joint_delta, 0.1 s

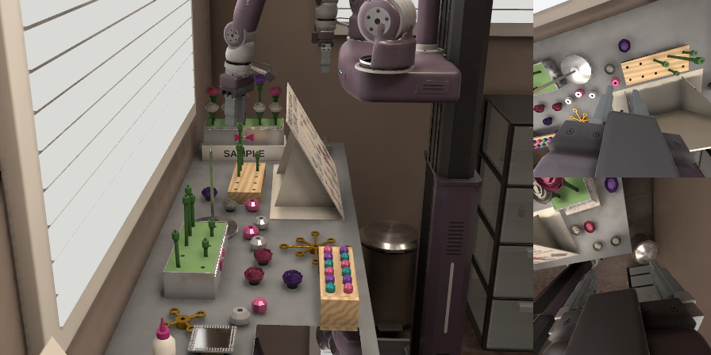R joints 72 27 28 103 0 23 -71, 174 -529 272, 0 0 -100, 0 -100 0, 94. L joints -28 33 30 94 -1 18 3, 418 2 240, 8 -3 -100, -43 -90 0, 32. Torso joints 884. Base. Camera 236 1750 741, 5 -93 -35, -100 -6 0

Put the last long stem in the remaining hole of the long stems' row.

R500500500500501500499500 L430537480449496523559500
